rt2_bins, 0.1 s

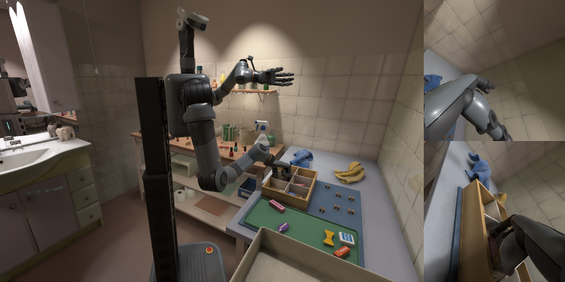R 522 -65 38, 24 -32 -92, 97 17 19, 27, tips 15 16 123, 26 74 125, 6 45 63, -14 43 56. L 532 66 568, 59 -79 14, -79 -54 30, 96, tips 17 13 122, 29 -106 123, 6 -107 125, -18 -107 121. Base. Camera 32 -875 552, 13 94 -32, 99 -14 -1

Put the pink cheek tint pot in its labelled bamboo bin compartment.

0 128 128 128 128 128 128 179 128 127 128 128 128 128 128 128 128 128 128 128 128 128 128 128 128 128 0 128 128 128 128 128 128 128 128 128 128 128 128 128 128 128
